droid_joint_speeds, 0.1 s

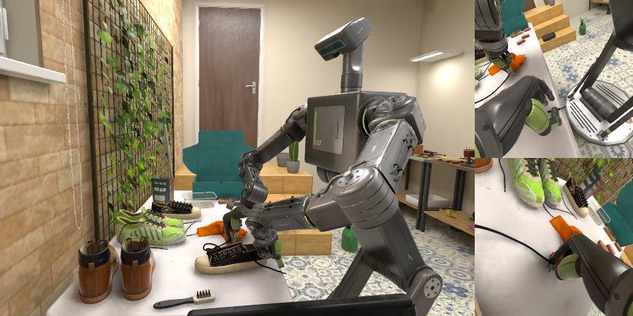R joints 41 35 -85 111 20 -111 139, 356 -191 19, 1 0 -100, 44 -90 0, 0, tips 15 39 125, 17 54 125, 6 44 70, -10 41 61, -22 40 54. L joints 60 35 -101 99 104 -50 -48, 271 48 32, -33 7 -94, 22 98 -1, 6, tips 17 -31 106, 18 -62 108, 6 -43 74, -10 -40 66, -21 -39 59. Torso joints 452. Base. Camera 643 811 467, -29 -95 -13, -96 29 2

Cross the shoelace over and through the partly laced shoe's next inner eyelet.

[-0.02, 0.01, -0.01, 0.01, -0.02, 0.00, 0.01, 0.93, -0.001, -0.015, -0.012, -0.001, 0.011, -0.003, 0.000, 0.004, -0.026, 0.000, 0.000, 0.000, 0.000, 0.000, 0.000, 0.00, 0.00, 0.00, 0.00, -0.01, 0.00, 0.01, 0.94, 0.000, 0.000, 0.000, 0.000, 0.000, 0.000, 0.000, 0.000, 0.000, 0.000, 0.000, 0.000, 0.000, 0.000, 0.000, 0.000, 0.000, 0.000, 0.00]
